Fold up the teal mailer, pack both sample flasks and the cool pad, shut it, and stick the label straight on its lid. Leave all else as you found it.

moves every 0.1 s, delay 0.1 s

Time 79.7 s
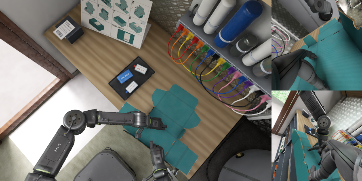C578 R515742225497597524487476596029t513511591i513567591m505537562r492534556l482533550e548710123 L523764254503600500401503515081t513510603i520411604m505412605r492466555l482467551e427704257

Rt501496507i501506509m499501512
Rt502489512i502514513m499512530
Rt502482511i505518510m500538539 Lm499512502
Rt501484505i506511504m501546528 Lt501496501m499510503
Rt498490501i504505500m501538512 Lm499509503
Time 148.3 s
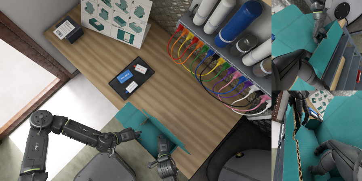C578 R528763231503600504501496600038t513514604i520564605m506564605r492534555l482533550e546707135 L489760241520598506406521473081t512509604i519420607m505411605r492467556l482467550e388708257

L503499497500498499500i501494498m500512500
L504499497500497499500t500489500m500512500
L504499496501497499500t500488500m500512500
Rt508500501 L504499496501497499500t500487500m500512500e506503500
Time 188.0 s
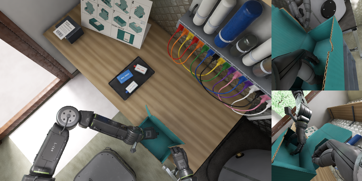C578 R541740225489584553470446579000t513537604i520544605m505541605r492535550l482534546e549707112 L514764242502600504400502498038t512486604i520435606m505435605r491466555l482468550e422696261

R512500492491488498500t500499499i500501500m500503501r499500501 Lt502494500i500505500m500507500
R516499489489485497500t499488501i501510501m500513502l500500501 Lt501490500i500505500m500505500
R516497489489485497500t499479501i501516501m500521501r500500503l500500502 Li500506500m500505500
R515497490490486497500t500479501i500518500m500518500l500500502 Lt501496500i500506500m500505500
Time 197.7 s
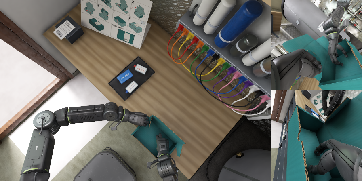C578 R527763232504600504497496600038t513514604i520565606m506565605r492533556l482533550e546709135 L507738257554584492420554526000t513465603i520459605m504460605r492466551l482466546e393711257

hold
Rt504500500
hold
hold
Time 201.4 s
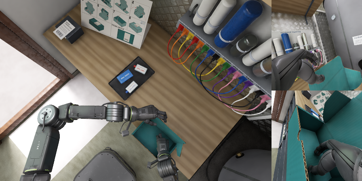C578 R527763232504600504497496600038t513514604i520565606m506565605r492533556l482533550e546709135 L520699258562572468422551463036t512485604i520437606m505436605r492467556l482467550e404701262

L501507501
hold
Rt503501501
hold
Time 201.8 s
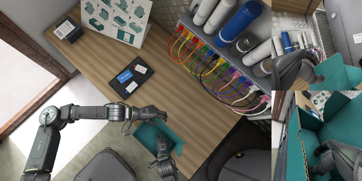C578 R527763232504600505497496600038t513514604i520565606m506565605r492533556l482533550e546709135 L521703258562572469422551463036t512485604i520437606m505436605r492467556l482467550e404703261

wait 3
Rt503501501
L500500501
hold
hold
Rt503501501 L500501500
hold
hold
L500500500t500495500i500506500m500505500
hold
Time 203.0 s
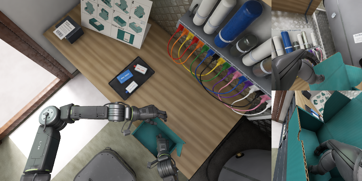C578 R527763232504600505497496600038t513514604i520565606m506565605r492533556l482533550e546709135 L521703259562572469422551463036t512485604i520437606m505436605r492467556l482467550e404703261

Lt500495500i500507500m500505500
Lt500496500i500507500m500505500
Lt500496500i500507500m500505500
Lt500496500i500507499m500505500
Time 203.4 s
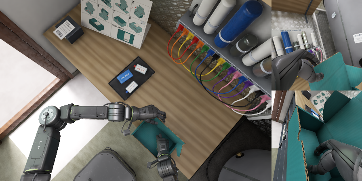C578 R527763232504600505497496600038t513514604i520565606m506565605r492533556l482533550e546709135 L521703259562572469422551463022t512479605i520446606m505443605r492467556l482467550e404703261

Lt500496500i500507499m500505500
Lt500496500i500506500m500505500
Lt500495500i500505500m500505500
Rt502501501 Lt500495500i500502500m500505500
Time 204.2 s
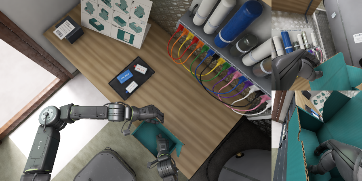C578 R527763232504600505497496600038t513514605i520565606m506565605r492533556l482533550e546709135 L521703259562572469422551463007t513474604i520453605m506457605r492467556l482467550e404703261

Lt505460477i495522489m498515489r500500497
Lt506458472i493524486m498515489
Rt503500501 Lt505460473i492526485m499512492r500500497l501500498
Lt504461474
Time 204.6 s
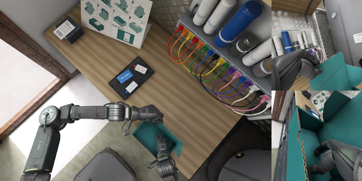C578 R527763232504600504497496600038t512514605i520565606m506565605r492533556l482533550e546709135 L521703259562572469422550462000t515468603i520454606m505462601r492467553l482467548e404703261

Rt503500500 Li493526485r500500498l501500498
Lr500500498l500500498
hold
Lr500500498l500500498
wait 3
Lt502462474r499499499l500499499
hold
hold
L500500499501500499500
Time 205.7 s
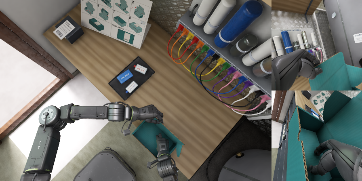C578 R527763232504600505497496600038t512514604i520565606m506565605r492533556l482533550e546709135 L521703259562572469422550462000t515468604i520454606m504462601r491466548l482466543e404703261

L499500497504500497500t502462474r500499499l500499500
Rt504501501 L497500495507500494500
L495501493510500491500
L494502492512500488500
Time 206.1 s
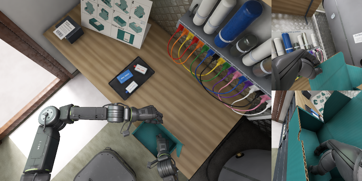C578 R527763232504600505497496600038t512514604i520565606m506565605r492533556l482533550e546709135 L520703258565571473425556465000t515468604i520454606m504462601r491465547l482465543e402704261

L492505491515501486500
L491507489517501484500t501462474i493527484r500499500
L490510488518501483500
Rt504500501 L491515488519500483500
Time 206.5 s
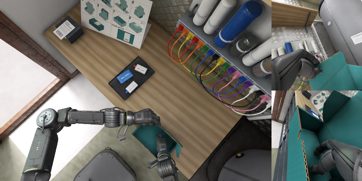C578 R527763232504600505497496600037t512515604i520565606m506565605r492533556l482533550e546709135 L518704256574564482433570474000t515467603i520453606m504462601r492465547l482465543e398708259

L492519490519500483500t500463475i493528483
L494524492518500484500
L496528494518500484500t499465477m499513491
L498531496517500485500t504464474i493527485m499514490
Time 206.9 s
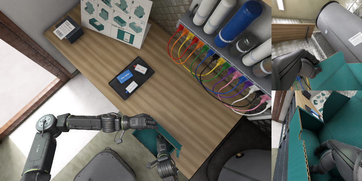C578 R526763232504600505497495600037t512516605i520565606m506565605r492533556l482533550e546709135 L515707253586551494448585489000t516465603i520452606m504460602r492465547l482465543e394717253

Rt505498501 L501532498517500486500
L503530500515500487500
L504527501513500489500i493524487m499518488
L504523501510500492500
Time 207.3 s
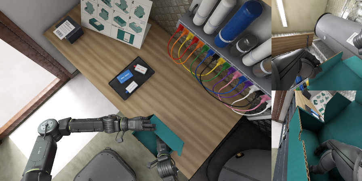C578 R526763232504600505497495600037t512515605i520565606m506565605r492533556l482533550e546709135 L514714252593537502463593505000t516465603i521454606m505457603r492465547l482465543e392724248

Rt505498500 L504518502
L504514502503500499500t505463473m499521486
Rt505498500
L502505500499500503500i494523488m499522484
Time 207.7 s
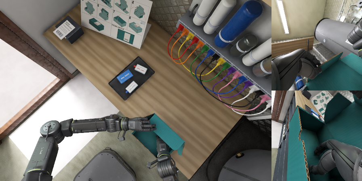C578 R527763232504600505497495600038t512515604i520565606m506565605r492533556l482533550e546709135 L515717253596529504470595512000t514465603i521454606m504455604r492465547l482465543e394727246

Rt505498501 L500499497496500506500
L497494495493500509500
Rt506498501 L495490493490500511500
L495488493490500512500
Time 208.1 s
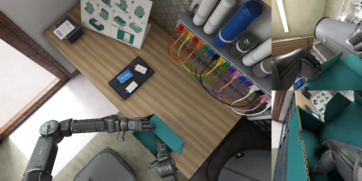C578 R527763232504600505497495600038t512514604i520565606m506565605r492533556l482533550e546709135 L514716252594533503467594509000t514465603i520454606m504455604r492465547l482465543e393726246

L496487494490500511500
L497490495491500510500
hold
Rt505499502
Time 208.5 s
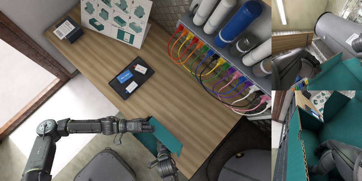C578 R527763232504600505497495600038t513514604i520565606m506565605r492533556l482533550e546709135 L512712250591542499458591499000t515465603i520454606m505457604r492465547l482465543e390724247

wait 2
Rt505499501
hold
L501501499t503479489i498512495m500511493
Rt505499500 L500500498499501502500t500499500i500501500m500501500
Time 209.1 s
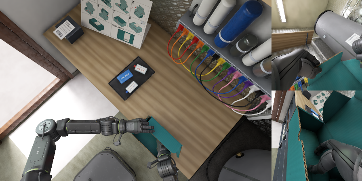C578 R527763232504600505497496600038t513514605i520565606m506565605r492533556l482533550e546709135 L512712250590544498456590498000t515465603i520454606m504457603r492465547l482465543e390724247

L499498497498501503500t500501500i499499500m500499500
L500496497497501504500t500501500i499498500m500497501
L499494497496500504500t500501499i499498500m500497500
R500510498 L497493496497500504500t500501499i500497500m500497500
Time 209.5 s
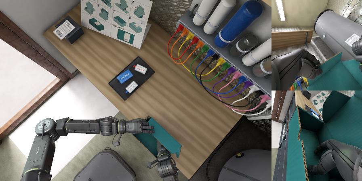C578 R527763232504600505497496600038t513514604i520565606m506565605r492533556l482533550e546709135 L512711249589546496454589496002t515468604i520452606m504456604r492465547l482465543e390723248

R500507498501501500500 L494492494497500503500t499508500i500491499m501491500r500500502l500500501
R500501498501502500500 L490489490t499514501i500484498m501485501r500501503l500502504
R500497501503505500500t504498501 L488487487498500502500t499516501i500484498m501483501r500502504l500501503
R498496505506509500500 L488486486i500491500r500501505
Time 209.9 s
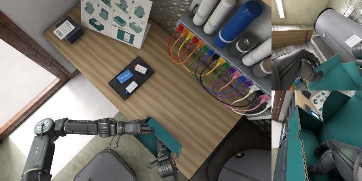C578 R527763232504600504498496600038t514514605i520565606m506565605r492533556l482533550e546709135 L510708247587549495451587494024t514478604i520440605m505444604r492465550l482466545e388723248

R496494508509513500500 L487486486499500501500l501501503
R495493510510515499500t502500500 L487486486499500501500r500499503
R495494513511516499500t498501499 L480491493500501505500t499501500i500501500m500499500r500500502
R495496516511518499500t496502499 L467499505503503511500l500500501
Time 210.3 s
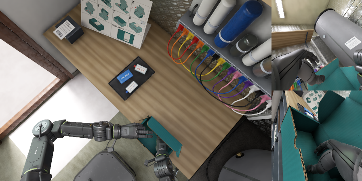C578 R526762235505599511511488599040t517512605i520565606m506565605r492533556l482533550e544712135 L506704243586550494449586492039t513486604i520434605m505435605r492466554l482467549e386724246

R498499516510516499500 L458505514506505515500l500500501
R501500514 L458508518506505516500
R505500511t499500500 L462508517506504515500
R508500509 L468508515505503514500
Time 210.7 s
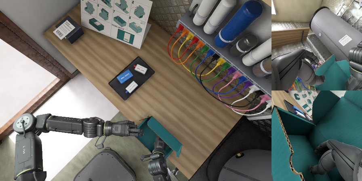C578 R526761240508598519525479594038t513514604i520565606m506565605r492533556l482533550e540718137 L495706247578562494438578500040t512487604i520434605m505435605r492466555l482468550e374708252

R510500509m499500500 L473508513505503513500
R510500509 L477509513504502511500
R510499510e499494508 L481509512504501510500e490467499
R510499510e500494509 L484509510503502510500
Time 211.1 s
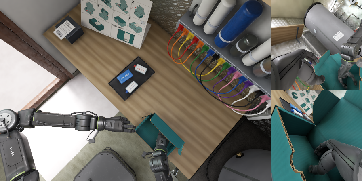C578 R529761243508598520526478594038t513514604i520565606m505565605r492533556l482533550e539718139 L486709251569572495428569505040t512487604i520434605m505435605r492466555l482468550e366686255

R510500509e501497509 L486511508503503510500
R513499512e500495511 L487513508504505512500
R518499517e498493515 L487519511506506516500
R519499519e497492518 L486526514508506520500
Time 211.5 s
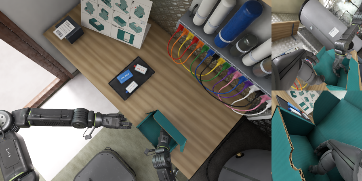C578 R532761247508598520526478594038t513514604i520565606m505564605r492533556l482533550e539716142 L481713255560580497421560510040t512487604i520434605m505435605r492466555l482468550e364682254

R517499517 L487530516509507522500
R513499512 L488532517510507524500
Rm501500500 L489534517510506524500
L491528514508505521500
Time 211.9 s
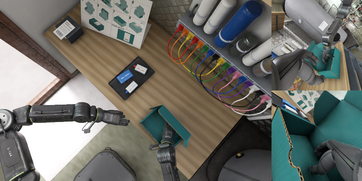C578 R537761252508598520526478594038t513514604i520565606m505564605r492533556l482533550e538714147 L477722260541591501411540521040t512487604i520434605m505435605r492466555l482468550e365682255

L494518509506503514500
hold
hold
Rm499500500
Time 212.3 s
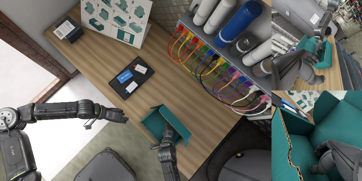C578 R538761253509598520526478594038t513514604i520565606m506564605r492533556l482533550e538713147 L475728263527596505407524526040t512487604i520434605m505435605r492466555l482468550e369683257

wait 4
R500499497 L500499497
hold
L500499497
hold
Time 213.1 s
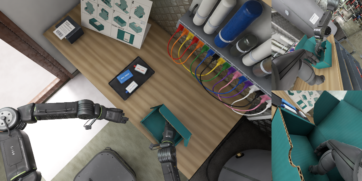C578 R538761252509598520526478594038t513514604i520565606m505564605r492533556l482533550e538713147 L475729263526596506406524526040t512487604i520434605m505435605r492466555l482468550e369683257

R500500498
hold
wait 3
B502500500
B504500500
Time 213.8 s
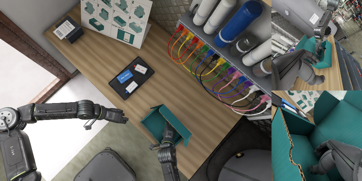C578 R538761252509598520526478594038t513514604i520565606m505564605r492533556l482533550e538713147 L475728263526596506406524526040t512487604i520434605m505435605r492466555l482468550e369683257

B506500500
B507500500
B509500500
B509500500
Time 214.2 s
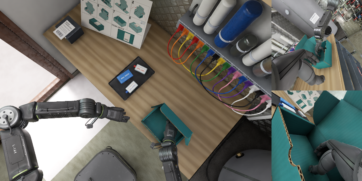C578 R539761254509598520526478594038t513514604i520565606m505564605r492533556l482533550e540713148 L476729265526596506406524526040t512487604i520434605m505435605r492466555l482468550e371683259

B510500500
B510500500
Rm501501500 B511500500
B511500500
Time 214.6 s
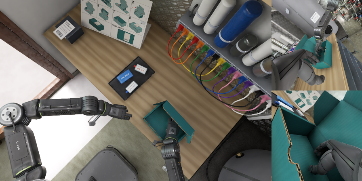C578 R542761257509598520526478594038t513514604i520565606m505564605r492533556l482533550e543713151 L479728268526596506406524526040t512487604i520434605m505435605r492466555l482468550e374683262

B510500500
B509500500
B509500500
B508500500
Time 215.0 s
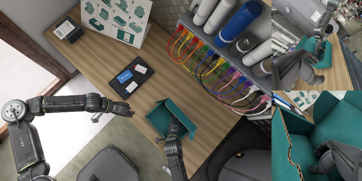C578 R545761260509598520526478594038t513514604i520565606m506565605r492533556l482533550e546713154 L482729271526596506406524526040t512487604i520434605m505435605r492466555l482468550e376683265

Rm499500500 B506500500
B504500500
hold
B501500500
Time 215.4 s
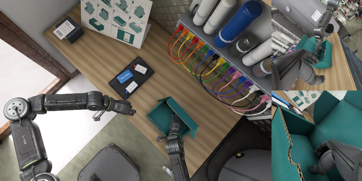C578 R547761262509598520526478594038t513514604i520565606m505565605r492533556l482533550e548713156 L484729272526596506406524526040t512487604i520434605m505435605r492466555l482468550e378683267

B502500500
B504500500
B505500500
B507500500
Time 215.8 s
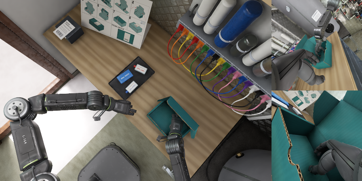C578 R547761262509598520526478594038t513514604i520565606m505565605r492533556l482533550e548713157 L484728273526596506406524526040t512487604i520434605m505435605r492466555l482468550e379683267

B509500500
B510500500
B510500500
B510500500
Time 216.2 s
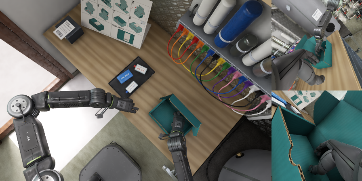C578 R550761265509598520526478594038t513514604i520565606m505565605r492533556l482533550e550713159 L487729276526596506406524526040t512487604i520434605m505435605r492466555l482468550e381683270

B510500500
B508500500
B507500500
B505500500
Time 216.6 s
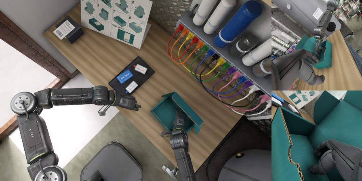C578 R553761268508598520526478594038t513514604i520565606m505565605r492533556l482533550e553713162 L490729279526596506406524526040t512487604i520434605m505435605r492466555l482468550e384683273

Rm501500500
hold
hold
R497497496 L502502509501493502500t500503500i500497500m500497500
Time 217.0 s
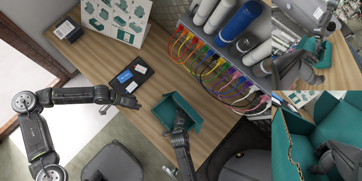C578 R553761268509598520526478594038t513514604i520565606m506565605r492533556l482533550e554713163 L490728279526596506406524526040t512487604i520434605m505435605r492466555l482468550e385683273

R494492493m499500500 L505505521502485504500t500505500i500495500m500495500
R488475489 L508507530503479506500
R484455484 L509507533503476506500
R481441478500499500500 L508507535504475506500
